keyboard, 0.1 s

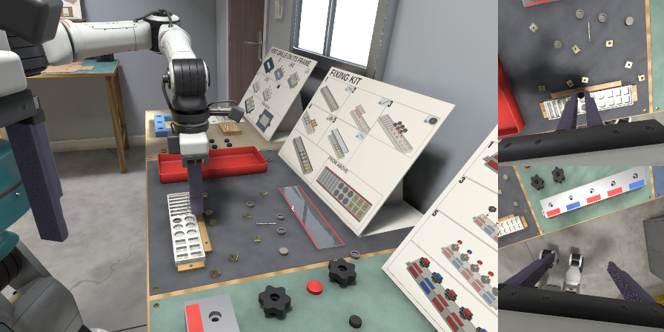R -198 199 189, 0 100 0, -16 0 -99, 128. L -99 369 568, 1 100 0, 22 0 -97, 16. Base. Camera 412, 1 44 90, 100 -3 0

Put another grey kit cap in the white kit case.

L> a2 f1 s1 x7
